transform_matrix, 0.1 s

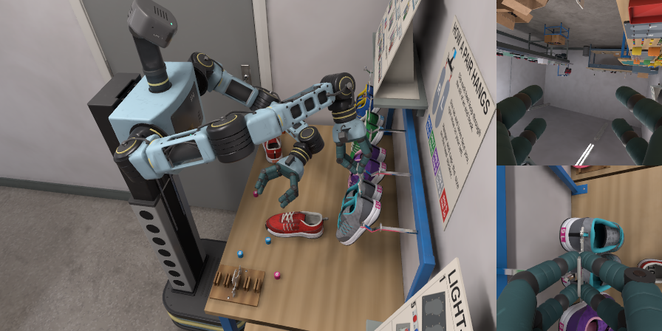R 628 -91 1157, 31 -34 -89, -94 0 -33, 0, tips 18 -6 131, 19 7 130, -19 6 130, -19 -6 130. L 392 -133 1057, -43 -86 -27, 90 -43 -9, 68, tips 18 42 131, 19 -42 131, -19 -42 131, -19 42 131. Base. Camera 581 -820 1835, -25 70 -67, 97 23 -12
right matrix: -0.117 -0.943 0.313 0.628 -0.941 0.004 -0.338 -0.091 0.317 -0.334 -0.888 1.157; gripper: 0.000; thumb: 0.018 -0.006 0.131; index: 0.019 0.007 0.130; middle: -0.019 0.006 0.130; ring: -0.019 -0.006 0.130
left matrix: 0.037 0.900 -0.434 0.392 0.280 -0.426 -0.860 -0.133 -0.959 -0.090 -0.268 1.057; gripper: 0.068; thumb: 0.018 0.042 0.131; index: 0.019 -0.042 0.131; middle: -0.019 -0.042 0.131; ring: -0.019 0.042 0.131
base: 0.000 0.000 0.000

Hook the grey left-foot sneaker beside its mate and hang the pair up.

right matrix: -0.120 -0.939 0.323 0.647 -0.941 0.004 -0.337 -0.091 0.316 -0.345 -0.884 1.157; thumb: 0.018 0.018 0.116; index: 0.019 -0.031 0.098; middle: -0.019 -0.030 0.101; ring: -0.019 0.028 0.103
left matrix: 0.037 0.900 -0.434 0.392 0.281 -0.426 -0.860 -0.133 -0.959 -0.090 -0.268 1.057; thumb: 0.018 0.043 0.131; middle: -0.019 -0.043 0.131; ring: -0.019 0.043 0.131
base: 0.000 0.000 -0.001
